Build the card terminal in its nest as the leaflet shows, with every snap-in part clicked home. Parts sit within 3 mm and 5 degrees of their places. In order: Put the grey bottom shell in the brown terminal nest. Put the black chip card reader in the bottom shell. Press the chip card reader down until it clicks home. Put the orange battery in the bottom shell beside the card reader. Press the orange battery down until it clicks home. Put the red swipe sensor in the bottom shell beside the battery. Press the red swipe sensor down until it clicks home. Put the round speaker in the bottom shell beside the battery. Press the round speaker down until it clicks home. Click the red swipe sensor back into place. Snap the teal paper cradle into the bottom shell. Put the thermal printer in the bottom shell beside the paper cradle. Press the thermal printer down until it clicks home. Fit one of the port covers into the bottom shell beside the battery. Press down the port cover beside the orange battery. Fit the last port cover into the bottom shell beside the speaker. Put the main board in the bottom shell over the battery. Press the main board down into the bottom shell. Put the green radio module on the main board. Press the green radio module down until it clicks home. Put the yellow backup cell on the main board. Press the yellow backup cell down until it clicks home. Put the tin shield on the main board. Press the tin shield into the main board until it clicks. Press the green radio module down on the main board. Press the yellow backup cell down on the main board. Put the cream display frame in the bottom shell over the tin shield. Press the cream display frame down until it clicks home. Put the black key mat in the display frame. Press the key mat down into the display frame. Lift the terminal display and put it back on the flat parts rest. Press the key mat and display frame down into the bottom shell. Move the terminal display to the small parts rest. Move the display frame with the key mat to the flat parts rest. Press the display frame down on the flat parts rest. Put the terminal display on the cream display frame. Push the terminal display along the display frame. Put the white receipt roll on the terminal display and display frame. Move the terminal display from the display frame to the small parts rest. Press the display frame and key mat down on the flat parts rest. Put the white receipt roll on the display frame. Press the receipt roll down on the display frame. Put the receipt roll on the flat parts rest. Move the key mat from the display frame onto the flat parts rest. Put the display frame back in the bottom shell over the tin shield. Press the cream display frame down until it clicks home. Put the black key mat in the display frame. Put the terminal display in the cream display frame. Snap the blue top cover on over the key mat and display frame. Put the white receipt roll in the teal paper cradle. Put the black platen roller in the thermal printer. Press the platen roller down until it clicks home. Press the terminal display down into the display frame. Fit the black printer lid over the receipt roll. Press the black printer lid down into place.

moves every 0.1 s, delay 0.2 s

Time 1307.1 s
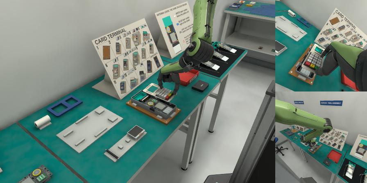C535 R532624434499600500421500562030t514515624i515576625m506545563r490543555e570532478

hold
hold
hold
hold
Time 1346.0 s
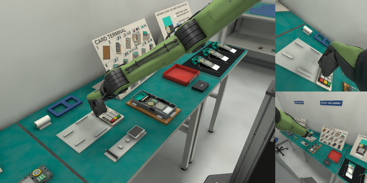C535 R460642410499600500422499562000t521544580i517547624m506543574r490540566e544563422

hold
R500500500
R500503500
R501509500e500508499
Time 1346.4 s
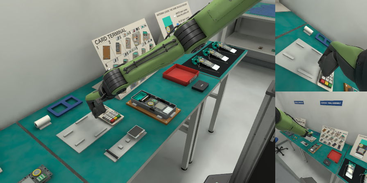C535 R460642410500600500421500562000t521544580i517547624m506543574r490540566e543563421

R501516500e500517500
R500519500e500520501
R499515500e500515500
hold
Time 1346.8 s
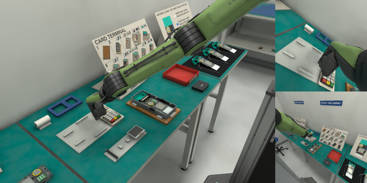C535 R460646410500600500421500562000t521544580i517547624m506543574r490540566e544566421

hold
R501499500
hold
hold
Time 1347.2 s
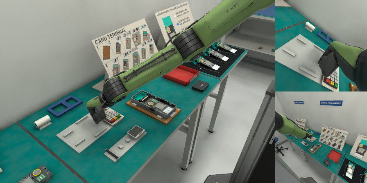C535 R459649410500600500421500562000t521544580i517547624m506543574r490540566e543570421

hold
R500501500
R500502500
R500502499e500503500
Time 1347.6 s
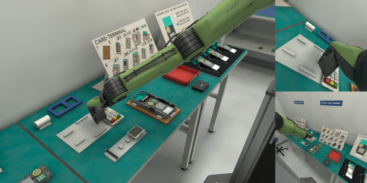C535 R460650410500600500421500562000t521544580i517547624m506543574r490540566e544570421

R500503499
R500504500
R500504500e500504500
R501504499
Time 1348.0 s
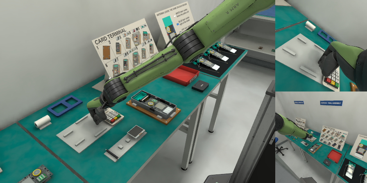C535 R460651410500600500421500562000t521544580i517547624m506543574r490540566e544571421

R500500500500500500500e500498499
hold
R500500500
hold
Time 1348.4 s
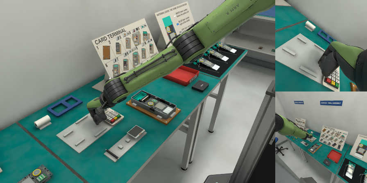C535 R459651410500600500421500562000t521544580i517547624m506543574r490540566e543572421

hold
R502500501
R503500503
R504500504501500500500
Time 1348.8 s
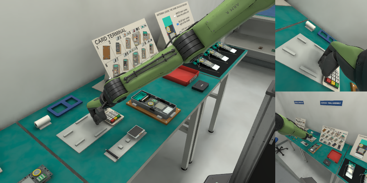C535 R460651410500600499421500562000t521544580i517547624m506543574r490540566e543571421

R505500504
R505500503
R504500504501500501500
R504500504
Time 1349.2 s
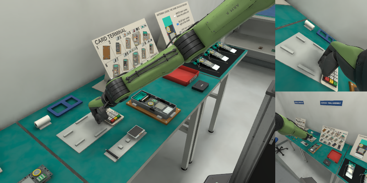C535 R461651411499600501421499562000t521544580i517547624m506543574r490540566e545572423

R504500504
R504499503
R503499503
R503500503500500500500
